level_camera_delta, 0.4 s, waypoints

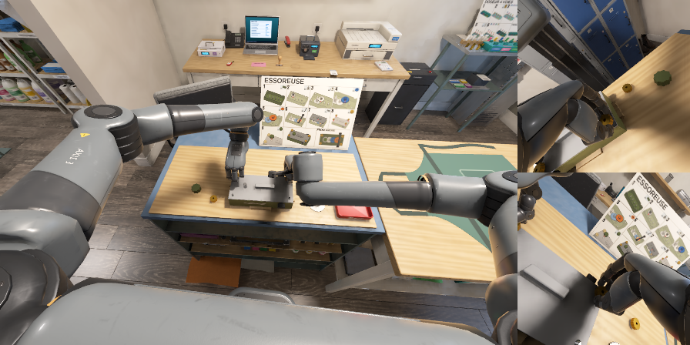R 111 559 399, 1 100 0, 3 0 100, 17, tips 18 30 124, 25 64 124, 6 64 125, -13 40 63. L -90 560 412, -1 100 0, 10 0 100, 18, tips 17 -27 123, 25 -62 124, 6 -62 124, -13 -40 65. Base. Head 6 53. Camera 643, 0 80 60, 100 0 0

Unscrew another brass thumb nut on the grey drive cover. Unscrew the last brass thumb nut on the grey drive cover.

R500501499499413501485t500516496i500493499m500491496r500500495 L500500500500413499484t501488497i499507498m500508497r500500496 B500500500
